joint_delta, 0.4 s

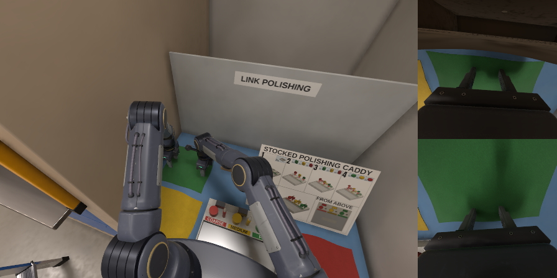R joints -37 94 4 35 -22 65 -42, 518 210 13, 0 0 -100, 100 2 0, 52. L joints 9 57 -28 80 8 39 62, 514 396 13, 0 -1 -100, 100 1 0, 52. Torso joints 592. Base. Camera 49 28 786, 65 22 -73, 32 -95 0

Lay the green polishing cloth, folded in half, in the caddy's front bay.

R501504500499499497495495 L503504501496501500499495
